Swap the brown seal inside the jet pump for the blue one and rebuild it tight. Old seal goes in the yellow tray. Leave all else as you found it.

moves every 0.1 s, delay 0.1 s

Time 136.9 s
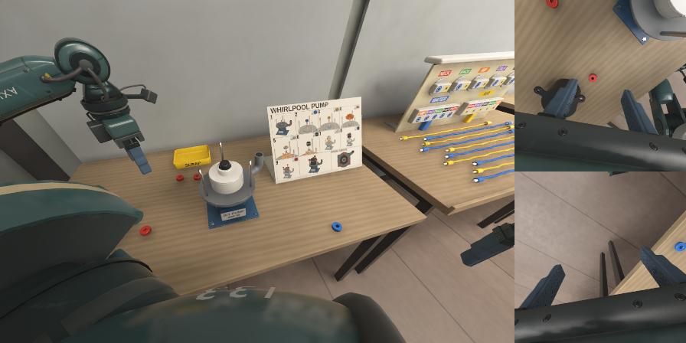C541 R605581277500600500412500547110e617498208 L435570335500600500573500432064e381537289 E529541

L562496517
L564499517e545522567
L563501516e548513556
L557504514e543501542
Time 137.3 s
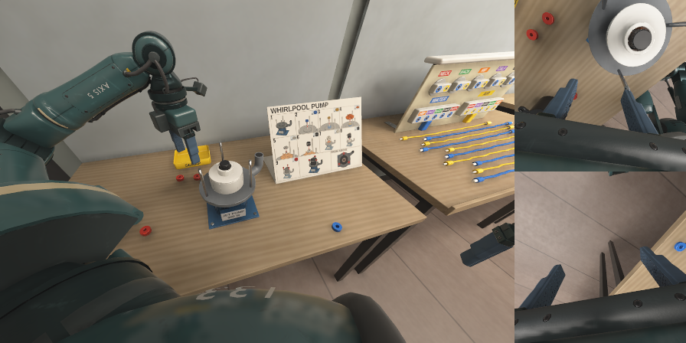C541 R605581277500600500412500547110e617498208 L462570342500600500573500432064e399546317 E529541

L548508512e534494529
L531515508e519495515
L515520504e505501504
L505514502e499501500
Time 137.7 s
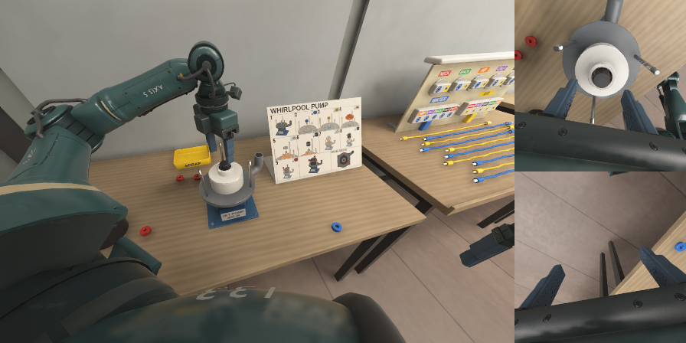C541 R605581277500600500412500547110e617498208 L476575346500600500573500432064e409545326 E529541

L501505501e499500499
L500500500
hold
L500502500
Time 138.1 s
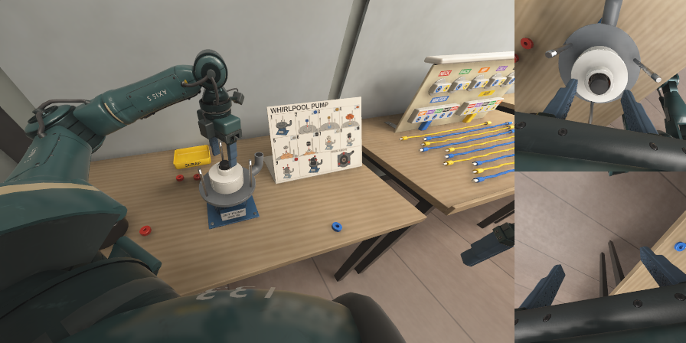C541 R605581277500600501412500547110e617498208 L477576347500600500573500432064e409545326 E529541

L499509501
L498517501
L499519500
L500516500500500500477
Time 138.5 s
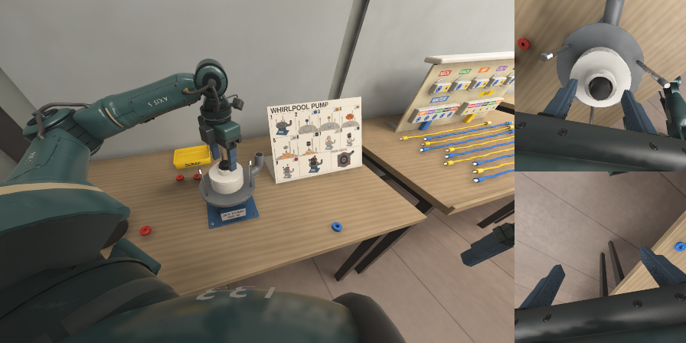C541 R605581277500600500412500547110e617498208 L476582347500600500573500432064e408546325 E529541

L500509500
hold
hold
L500500500
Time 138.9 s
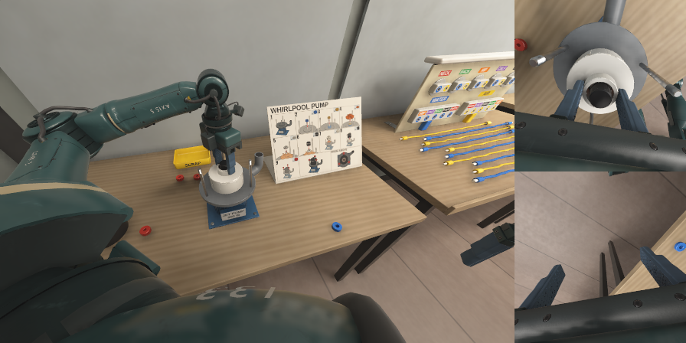C541 R605581277500600500412500547110e617498208 L476584347500600500573500432047e407547324 E529541

hold
L500498500500500500493
L500490500500500500504
L500478500
L500465500
Re500500499 L500455500e508483505
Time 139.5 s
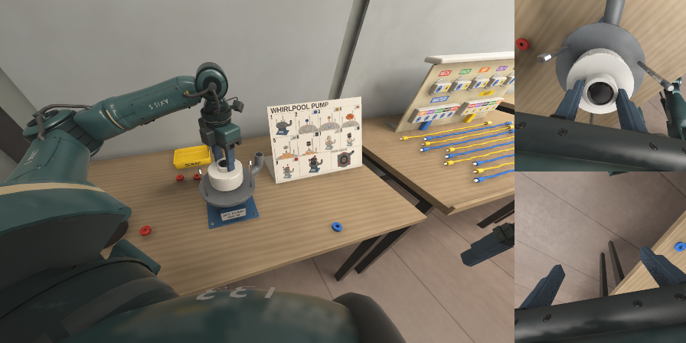C541 R605581277500600500412500547110e617498208 L476578347500600500573500432047e409545325 E529541

L499451501500504500500e508474504
L494454502500509500500e502471499
L480463506500515500500e491475491
L465477511500520500500e479485483
